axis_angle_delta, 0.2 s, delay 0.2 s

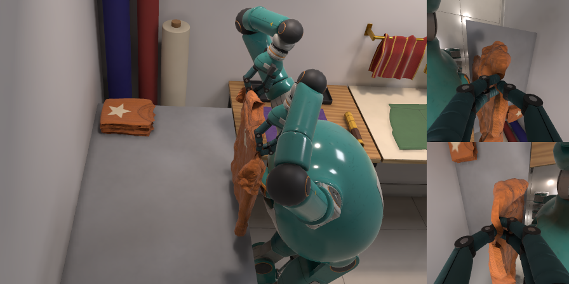R 232 -150 435, 38 1 -92, -92 -1 -38, 0, tips 0 -3 145, 12 5 146, -12 4 147. L 227 117 435, 39 1 -92, 92 1 39, 0, tips 0 6 146, 12 -4 147, -12 -4 147. Base. Camera 484 1099 1290, -9 -76 -65, -100 5 9

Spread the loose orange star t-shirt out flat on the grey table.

right position: 0.4 0.0 -1.8; rotation: -0.35 0.94 -0.04 0.6; thumb: 0.0 3.1 -2.2; index: 0.0 -2.4 -1.4; middle: 0.0 -2.7 -1.6
left position: 0.4 0.0 -1.9; rotation: 0.20 0.98 -0.02 0.6; gripper: 0.0; thumb: 0.0 -3.2 -2.2; index: 0.0 2.7 -1.7; middle: 0.0 2.7 -1.7
base: 0.0 0.0 0.0
